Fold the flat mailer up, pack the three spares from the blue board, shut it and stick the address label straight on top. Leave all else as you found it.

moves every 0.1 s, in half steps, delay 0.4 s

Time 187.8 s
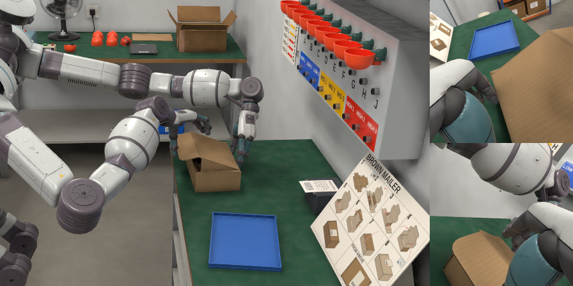C524 R490709709525594525567465566119t523483650i530630653m506631654e424698573 L532722710476597496481500598061t519498653i521386655m508446593e436672758

hold
Lt507498500
Li502501500
Lt507498501
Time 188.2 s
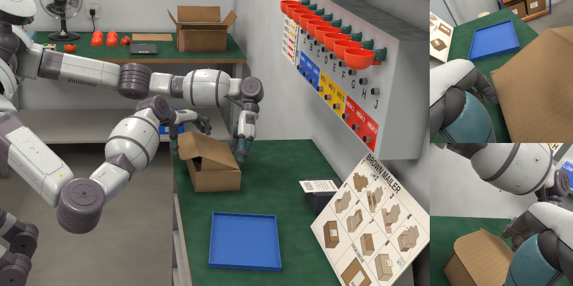C524 R490709709525594525567465566119t522487651i530630653m506631654e424697572 L532722710476597496481500598061t520498653i521387654m508446593e436672758

hold
Rt498503500 Lt507498501
hold
hold
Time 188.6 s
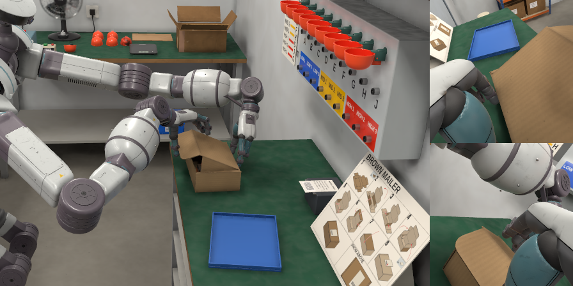C524 R490709709525594525567465566119t521490652i530630653m506631654e424697572 L532722710476597496481500598061t520498653i521387654m508446593e436672757

Rt498503501 Li500500501
Rt498502501
Rt498507503i500496501m500498500 Li500501501
R512502499503500498500t499508502i500492501m500495500 Lt505499500i500499500
R523500499506500494500t500506502i500493501m500492501e497500495 Lt502496500i500503500m500500499
R536502503t500504501i500494500m500490500 Lt501492501i500507501m500500496
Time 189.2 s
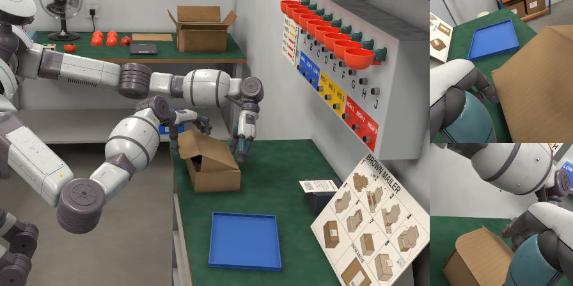C524 R490709709525594525567465566119t521489652i530630653m506631654e424697573 L532722710476597496481500598061t521498653i522386655m508446593e436672757

R541502506500498500500i500495500m500495500 Lt502488501i501511501
R543504510498498504500t498504501i500496500m500496500 Lt502491501i501509501m500500496
R543504510494500506500t498508502i500499500m499500500 Lt502495500i501504500m500500496
R540508509493500507500t498516503i500496501m500498500 Lt502500500i501500500m500500496
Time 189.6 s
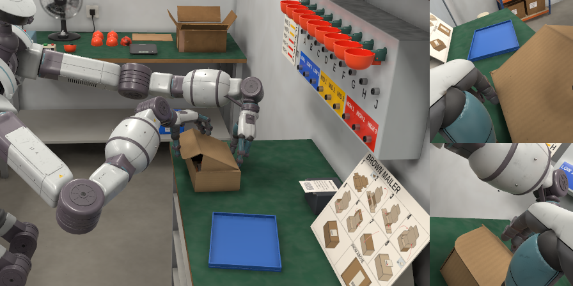C524 R492709709526593526566463565115t523489652i530622655m506626654e424698572 L532722710476597496481500598061t520497653i521387655m508446593e436672757

R534510508491498508500t498522504i500491502m500496500 Lt502502500i501498500m500500496
R523508506493498507500t499520503i500488502m500495500 Lt503503500i501497499m500500496
Ri500485501m500495500 Lt503503500i500496499m500500499
R503508501497500502500i500485501 Lt503504500m500500502
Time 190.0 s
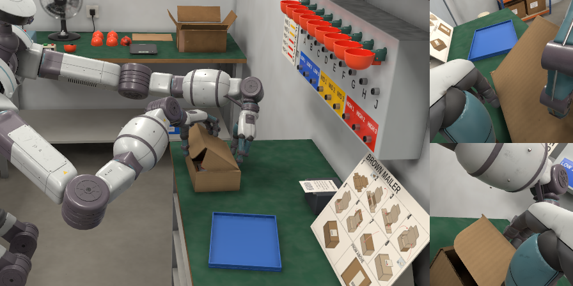C524 R500709710524594525567465566111t523488652i530619654m506619654e427696576 L532722710476597496481500598050t519490654i521394656m508446588e436672758

Rt499509500i500485501m500497500 Li500497500m500500504
Rt499508500i499490501 Lm500499508
Rt499505500i499493501m500499500 Lt503506500i500497500m500500507
R498508497498500501500t499500499i500496500m500502500 Lm500500505
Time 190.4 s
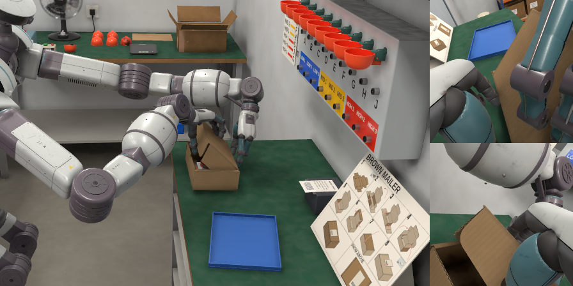C524 R504709711521595522568470567094t523502655i530617655m506615654e430693580 L532722709476597496481500598053t519492654i522391655m508446583e436672758

R491510487506498494500t499498499i500497500m500503500 Lt503506499
R488510482507498493500t499497499i500498500m500503500 Lt503505499
R492510488495500503500t499499499i500497500m500499500
R497510499486500514500m500499500e524472515 Lt500499500
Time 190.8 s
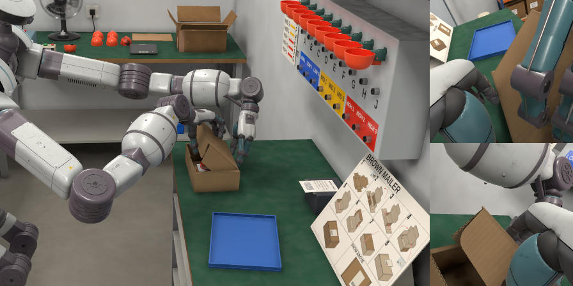C524 R505709711522595522568469567089t523504655i530614655m506612654e430694580 L532722710476597496481500598057t520494654i522388655m508446591e435672758

R500512507482498517500t498501500i500497500 Lt499497501
R499516506482498517500t497502500m500501500
R498518504482498517500 Lt499498500
R495520503481498518500t497503501i502494502m500502500
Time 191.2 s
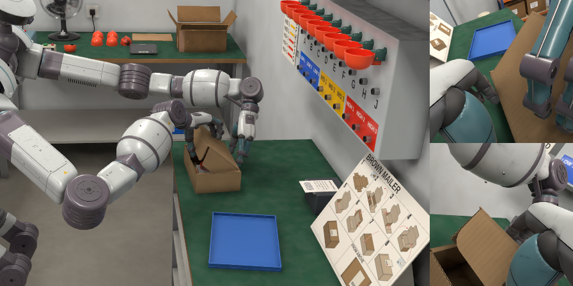C524 R503711709523595523567468567096t524499653i529616654m506614654e429694577 L532722709476597496480500598063t523500653i521387655m508446593e435672758

R491524504481498518500m500501500 Li501500500
R489524505479498519500
R488518503480498521500m500499500
R488524503478498522500t499504500i501495501
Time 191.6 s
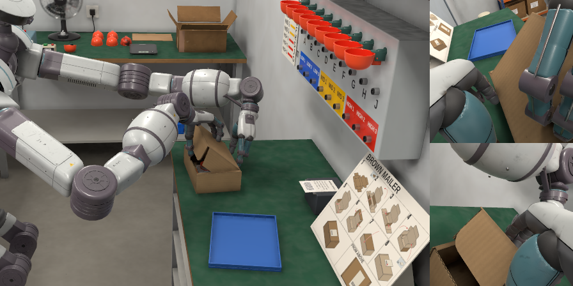C524 R502711709514598515570479569102t524495653i528620653m506615654e433690581 L532722709476597496480500598060t522497653i521387655m508446593e435672758

R489532505477498523500t500505500i502493501m501497500
R494532506478496522500t500507500i501492501m501496500 L507502503499500498500
R499514503482498520500t500498500i501502500m500501501 L514496507500498493500
R498516501484498516500 L523488509503498486500
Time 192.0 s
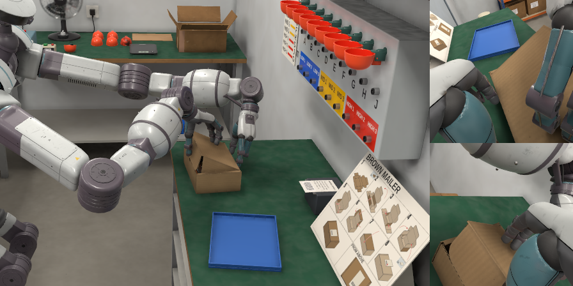C524 R500712709506600506571492570100t522498654i528619654m505617654e436687584 L532722709476597496480500598060t521497653i521387655m508446593e435672758

Ri501503500m501502501 L527482508505500482500
R497522499i502502500m501502501 L519488504
Ri502502500
L506502501
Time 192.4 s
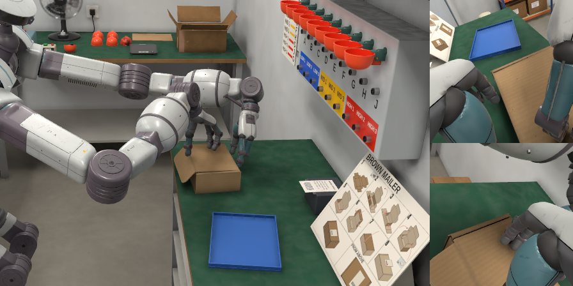C524 R499715709493599493571510570094t522501654i529616655m505616654e441683592 L534721710479598495479500598060t521497653i522387655m508446593e435672759

L504502502
hold
hold
R503502501500500500500i502502500
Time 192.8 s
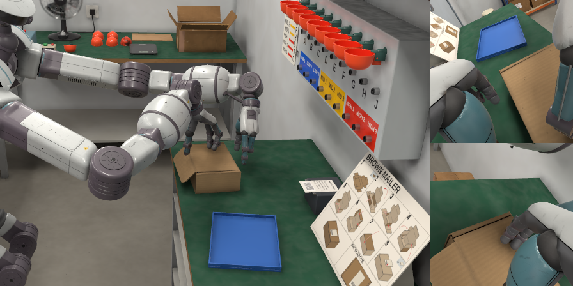C524 R499715709492599492570511570098t521499654i529617655m506618654e441683592 L537719711486599498480499598060t521497653i522387655m508446593e435671760

hold
Ri501500500m500501501
Ri499499500
R500504500
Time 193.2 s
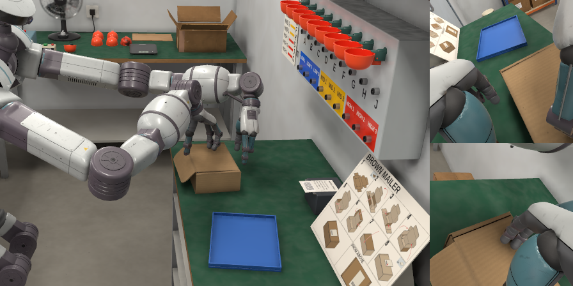C524 R499715709493599492570511570098t521499654i530617655m506618654e441683592 L537719711486599497480500598060t521497653i522387655m508446593e435671760

Ri499499500
R500514500496500505500 L506496501501500497500
R497522499492498510500 L511486502502498492500
R497510499492498510500 L517468503502498489500
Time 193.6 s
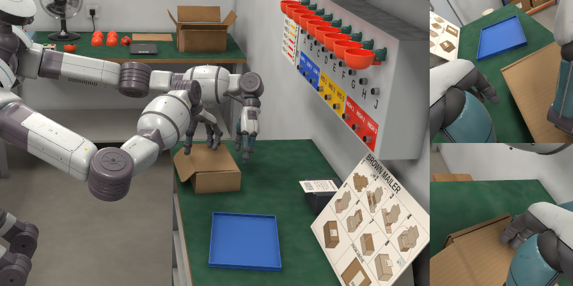C524 R499715709493599492570510570099t521499654i531618655m506618655e441683592 L537719711486599497480500598060t521497653i522387655m508446593e435671760

R497490499m500500501 L519456504501498487500
R497458499 L516464502501500490500
R500424500m500498500 L507484500
R498434501
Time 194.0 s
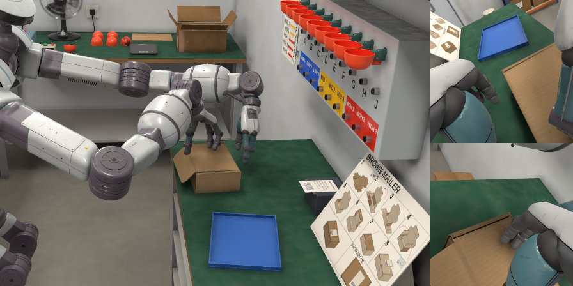C524 R499715709492599491570512570099t521499654i530618655m506618654e441683593 L538717711488599498479500598060t521497653i522387655m508446593e435671761

R499472498
R500498500 L500502500
hold
hold
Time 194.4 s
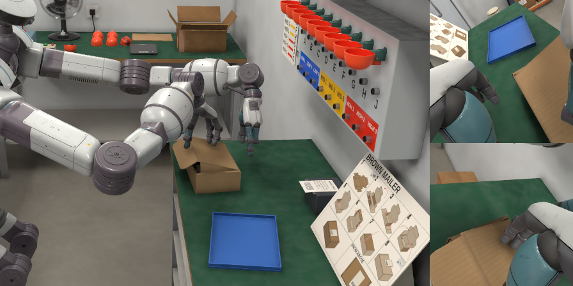C524 R498707709489599489569515570099t521499654i530617655m506618655e444679595 L541711712495600499479500598060t521497653i522387655m508446593e435669763

hold
R481498489510500491500e482510459 L487524495500496507500
R461496481523498480500e461526425 L476548490497492514500
R450496473528496474500 L473550489497494517500
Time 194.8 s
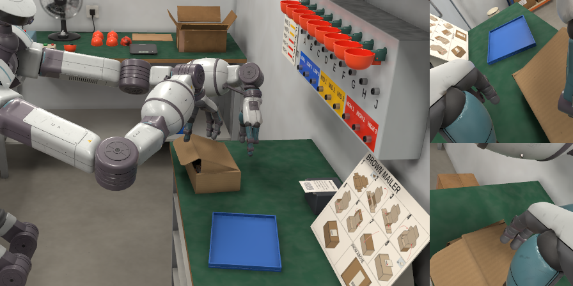C524 R498703709489599488569516570099t521499654i530617655m506618655e444677596 L541711712495600499479500598060t521497653i522387655m508446593e435669763

R450494476528496474500 L477528491496496515500
R449496479528498474500 L479518495496498515500
R452500479528498474500 L482514498496500512500
R458510480528496474500 L486506497497500509500
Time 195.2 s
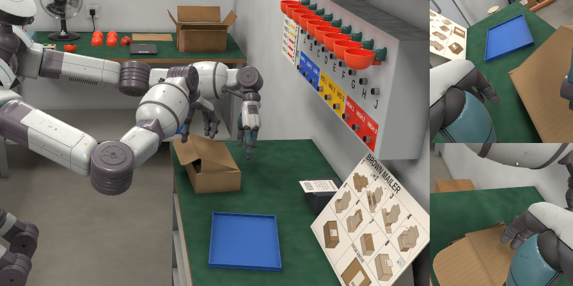C524 R494702707498600498570503572098t521499654i530617655m505617655e438681584 L538717711488599497476500597060t521497653i522387655m508446593e434673763

R467524484526496475500 L491506497500500507500
R482534488523498480500 L494504499501500504500
R493542493519500485500e446540466
R499540496514500488500
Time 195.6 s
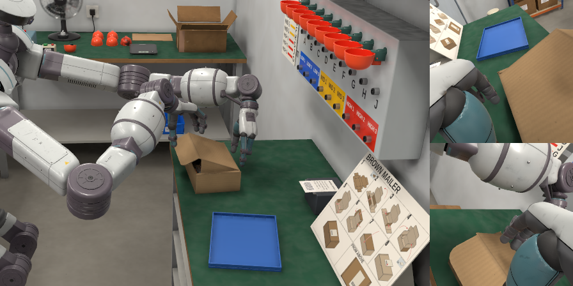C524 R486701704515598516567478571098t521499654i530617655m505617655e428688571 L534720709480598494475500597060t521497653i522387655m508446593e434675762

R499532498510500491500
R501518497506500494500
hold
hold
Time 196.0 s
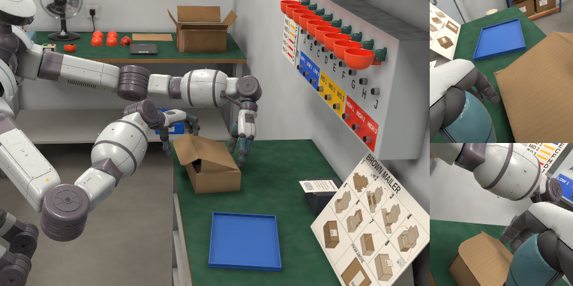C524 R482707702529590532561457567098t521499654i530617655m505617655e415697561 L532721709477597494474500597060t521497653i522387655m508446593e434675761

hold
R512498504
R524496508498500504500
R530496509496500505500
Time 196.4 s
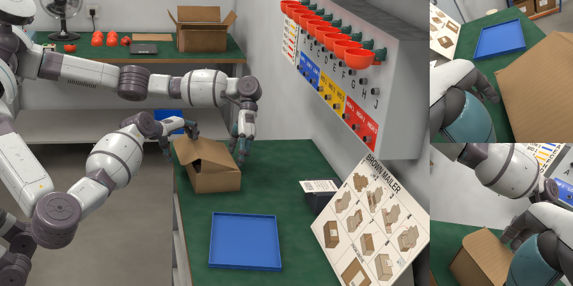C524 R482711701533587536559451565098t521499654i530617655m505617655e411701559 L532721709477597494474500597060t521497653i522387655m508446593e434675761

R527496508496500505500
R523494506498500501500
R525492505501500497500
R528494505
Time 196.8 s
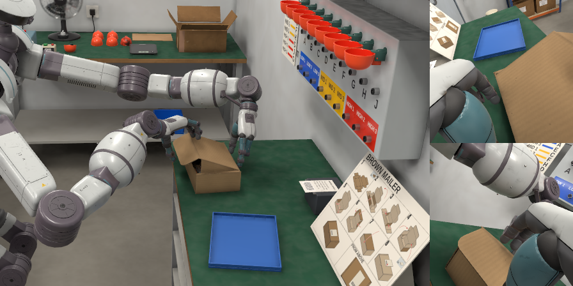C524 R486710703531589535560454565098t521499654i530617655m505617655e414699561 L532721709477597494474500597060t521497653i522387655m508446593e434675761

R531496506
R533500509498500504500
R534504511491500508500
R535506513486500512500t499502500
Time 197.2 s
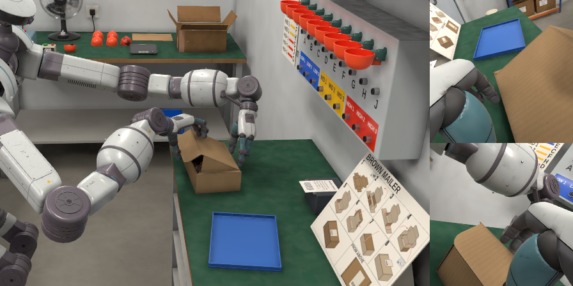C524 R491709704531589534560454566099t522498654i530617655m505617655e417698564 L532721709477597494474500597060t521497653i522387655m508446593e434675761

R536508514484500516500e546464536
R534512515482500517500t498505500 Lt503501501
R531512513482500517500t498507500i500496501
R518512509486498512500 Lt504501501i499500500
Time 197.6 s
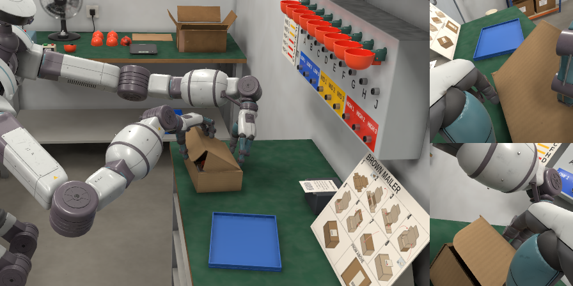C524 R498710706527592529562460568103t522495653i530619654m505617655e423695569 L532721709477597494475500597060t519497653i522387655m508446593e434675761

Rt498508500i500493501
R500508500t498507501i500492502
Ri501491502 Lt505500500
Ri501490502 Li501500500
